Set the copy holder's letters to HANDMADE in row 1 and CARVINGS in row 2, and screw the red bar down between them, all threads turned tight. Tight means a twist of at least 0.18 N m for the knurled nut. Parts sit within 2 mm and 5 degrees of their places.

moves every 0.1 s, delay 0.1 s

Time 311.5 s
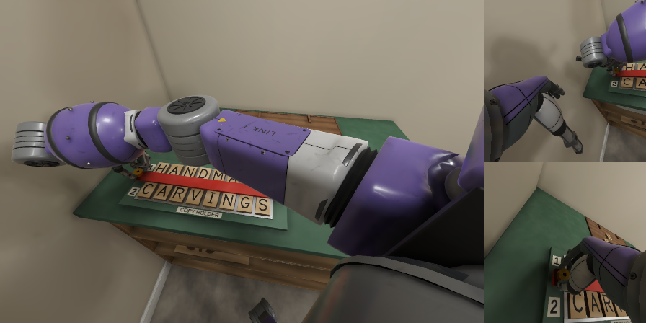C547 R420597333500600501547499588019t513528624i525561626m506562625r490543556e483540308 L403549263500600500565500424096t515512623i521394624m504394625r487393622e394545189 E460547

R499501499499484500500t500499500i500501500m500501500r500499501e512495515
R499501500500473500500t500498500i500501500m500501500
R499500500500462501500t500497500i500502500m500502500
R499500501499455501500t500495500i500505500m500505500r500500501e537492533
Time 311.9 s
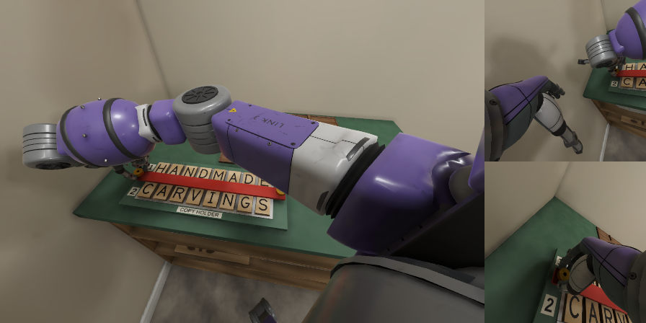C547 R420597332500600501520499598023t513526624i525563626m506565626r490542557e487538313 L403549263500600500565500424096t515512623i521394624m504394625r487393622e394545189 E460547

R500500501499452500500t501498500i499506499m500505499r500499505
R500500500499451500500t501501500m500503499r500499505
R500499500500451501500t501502500r500499506e539494523
R500499501500451501500t501501500i499500500r500499505
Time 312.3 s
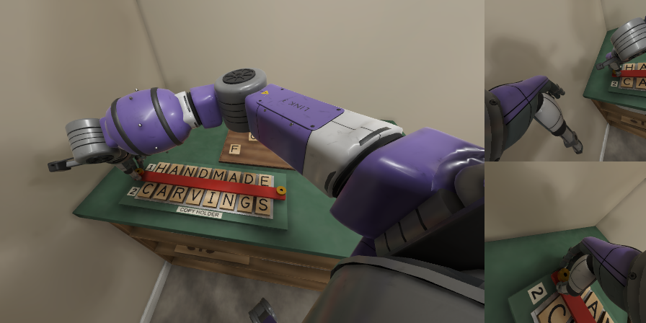C547 R420597332501600500452500588030t514524624i524569625m506569625r490541561e503536326 L403549263500600500565500424096t515512623i521394624m504394625r487393622e394545189 E460547

R500499501499451501500
R500500501499452500500r500500502e524498510
R500500502499455501500e515494506
R499499501499460501500
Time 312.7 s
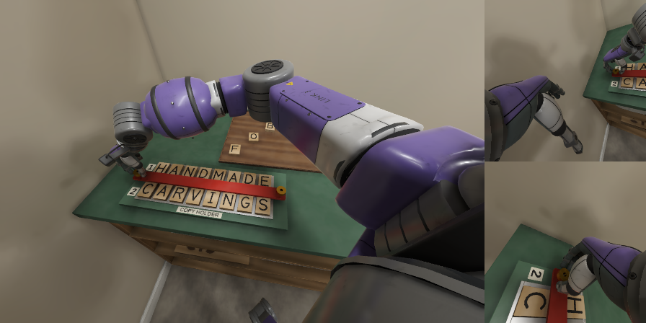C547 R420597332501600501406501535030t515524624i524569625m506569625r490540566e515534332 L403549263500600500565500424096t515512623i521394624m504394625r487393622e394545189 E460547

R499499501499462501500
R500501501499463501500
R500500501500462501500
R499500501500464500500
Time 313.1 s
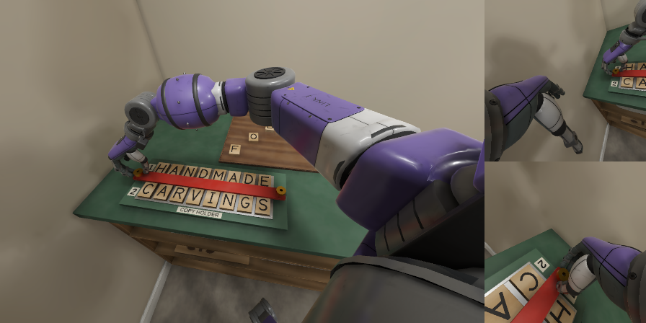C547 R420597332500600500402500481030t515524624i524569625m506569625r490540566e516537332 L403549263500600500565500424096t515512623i521394624m504394625r487393622e394545189 E460547

R499500500500469500500
R500500499500479501500
R500500500500490501500
hold
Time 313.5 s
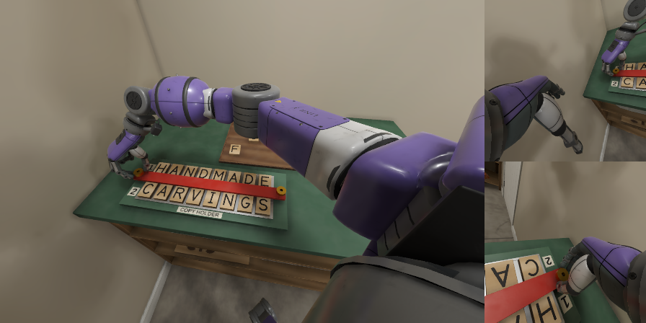C547 R420597332500600500416499446030t515524624i524569625m506569625r490540566e509542328 L403549263500600500565500424096t515512623i521394624m504394625r487393622e394545189 E460547

hold
R500500500501503499500i500499500
R500500500501506500500t500504500i500495500m500496500
R500500500500516500500
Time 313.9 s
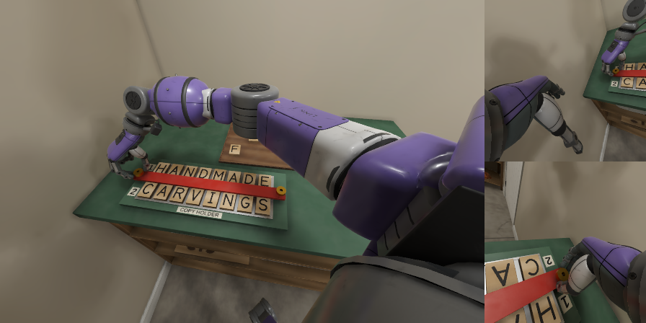C547 R419597332500600500415500447029t515524624i524568625m506569625r490540566e508542328 L403549263500600500565500424096t515512623i521394624m504394625r487393622e394545189 E460547

R501501500500528500500t500504500i500495500m500496500
R500500500500534500500t500499500i500495500m500496500
R500499500500536500500i500500499m500496500e513479508
R500500500499538500500i500501500m500496501e507483505
